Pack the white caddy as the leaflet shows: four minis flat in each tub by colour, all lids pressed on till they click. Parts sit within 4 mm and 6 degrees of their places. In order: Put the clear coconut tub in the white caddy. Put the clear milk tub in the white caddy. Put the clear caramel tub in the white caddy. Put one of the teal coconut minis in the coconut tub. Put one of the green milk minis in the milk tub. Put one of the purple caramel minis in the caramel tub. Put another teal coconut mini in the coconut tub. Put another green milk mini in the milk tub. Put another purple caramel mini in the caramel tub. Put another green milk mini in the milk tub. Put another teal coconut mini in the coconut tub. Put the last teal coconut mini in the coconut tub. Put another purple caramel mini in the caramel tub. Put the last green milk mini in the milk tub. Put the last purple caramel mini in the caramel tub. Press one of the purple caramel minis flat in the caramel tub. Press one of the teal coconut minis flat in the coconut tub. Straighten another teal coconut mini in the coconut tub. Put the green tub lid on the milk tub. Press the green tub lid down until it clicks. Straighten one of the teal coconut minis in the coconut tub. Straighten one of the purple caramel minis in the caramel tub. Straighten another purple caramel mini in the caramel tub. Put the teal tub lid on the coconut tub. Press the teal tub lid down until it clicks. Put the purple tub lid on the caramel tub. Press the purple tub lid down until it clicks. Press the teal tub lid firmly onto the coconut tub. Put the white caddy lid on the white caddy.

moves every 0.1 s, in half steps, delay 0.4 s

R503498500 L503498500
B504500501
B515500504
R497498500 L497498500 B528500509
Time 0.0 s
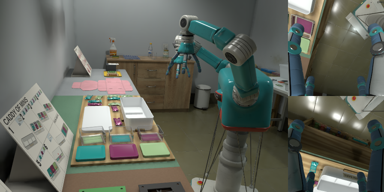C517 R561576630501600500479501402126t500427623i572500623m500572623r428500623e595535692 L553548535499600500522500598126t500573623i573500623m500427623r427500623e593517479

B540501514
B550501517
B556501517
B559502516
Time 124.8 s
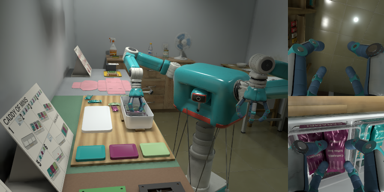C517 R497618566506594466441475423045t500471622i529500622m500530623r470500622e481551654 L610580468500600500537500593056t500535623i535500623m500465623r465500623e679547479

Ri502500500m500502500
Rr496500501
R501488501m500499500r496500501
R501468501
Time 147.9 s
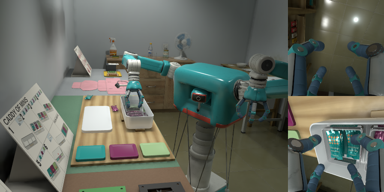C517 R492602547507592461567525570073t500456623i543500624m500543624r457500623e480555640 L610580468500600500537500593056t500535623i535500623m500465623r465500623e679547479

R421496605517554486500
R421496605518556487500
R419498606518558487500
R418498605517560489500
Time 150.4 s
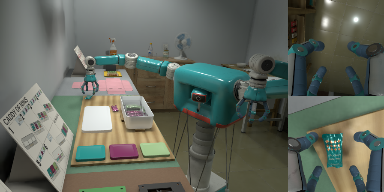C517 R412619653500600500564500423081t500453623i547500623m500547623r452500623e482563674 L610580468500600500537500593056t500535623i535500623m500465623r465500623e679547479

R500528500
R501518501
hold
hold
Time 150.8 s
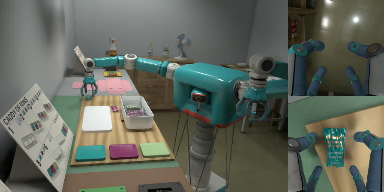C517 R411623649500600501567501426081t500453623i547500623m500547623r452500623e480565671 L610580467500600500537500593056t500535623i535500623m500465623r465500623e679547479

Rm500501500e499496499
hold
hold
R501494501t500504500i496500500m500496500r504500500
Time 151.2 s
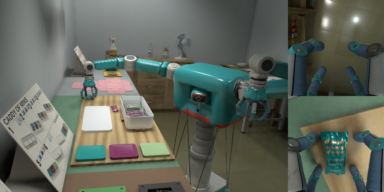C517 R411627649500600500567500426081t500453623i547500623m500547623r452500623e480567671 L610580468500600500537500593056t500535623i535500623m500465623r465500623e679547479

R501488501t500512500i488500500m500488500r512500500
R500486500r512500500
Rt500512500i488500500m500488500r512500500
Rt500512500i488500500m500488500r512500500
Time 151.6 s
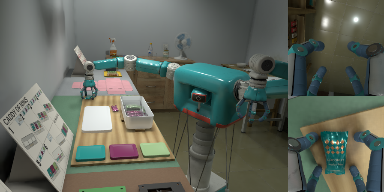C517 R411627649500600500567500426081t500453623i547500623m500547623r452500623e480567670 L610580468500600500537500593056t500535623i535500623m500465623r465500623e679547479

R501498501t500503499i496500499m500496499r503500499
Rt500505498i492500498m500493498r507500498
Rt500504498m500494498r506500498
Rt500508498i490500497m500491498r510500498
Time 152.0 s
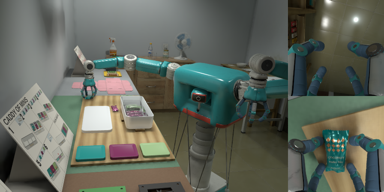C517 R411626649500600500567501426058t500464624i537500623m500536623r463500623e480566670 L610580468500600500537500593056t500535623i535500623m500465623r465500623e679547479

Rt500508498i489500497m500490497r511500497
Ri488500497m500489497r512500497
hold
hold
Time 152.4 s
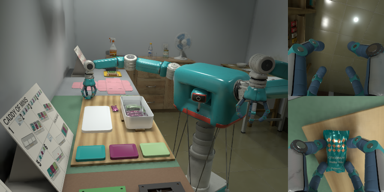C517 R411626649500600500567501426048t500469622i532500623m500531622r468500623e480566671 L610580468500600500537500593056t500535623i535500623m500465623r465500623e679547479

R500494500
R501468499
R504438496
R513418490
R521416479500498500500
R535422462500490500500e511454511
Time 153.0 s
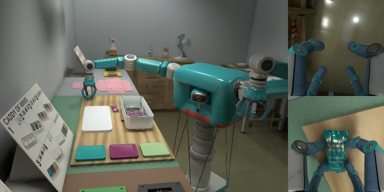C517 R411625649500600501567501426046t500471622i531500623m500530622r468500623e480566670 L610580468500600500537500593056t500535623i535500623m500465623r465500623e679547479

R552432442503480500500
R569450422506468500500
R582472407507456499500
R589488397508448497500
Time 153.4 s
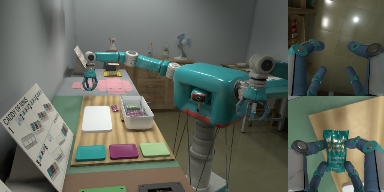C517 R414608645499600500568501427046t500471622i531500623m500530622r468500623e482559672 L610580468500600500537500593056t500535623i535500623m500465623r465500623e679547479

R592494394508444497500e496488473
R592498394508442497500e494486460
R590498395508440497500e492490446
R590500395510438493500e491492432
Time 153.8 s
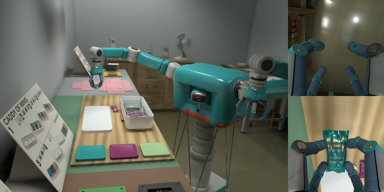C517 R429600627499600505586504449046t500471622i531500623m500530622r468500623e484552674 L610580468500600500537500593056t500535623i535500623m500465623r465500623e679547479

R589498397510436493500
R590498398510438493500
R589498397511438492500
R589498397510440490500e510498394
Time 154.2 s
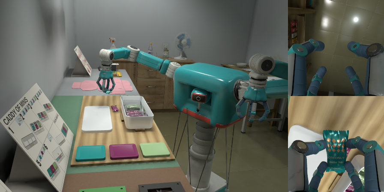C517 R449600603497599511600504492046t500471622i531500623m500530622r468500623e483549665 L610580468500600500537500593056t500535623i535500623m500465623r465500623e679547479

R590498395508444489500e520498393
R590498398507450490500e528500390
R592502397507454490500
R588510398507460493500
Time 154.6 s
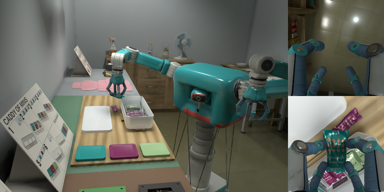C517 R469600580496598518592496539046t500471622i531500623m500530622r468500623e482549646 L610580468500600500537500593056t500535623i535500623m500465623r465500623e679547479

R581522408507464493500
R558534434503474494500
R534542463500486497500
R514528486
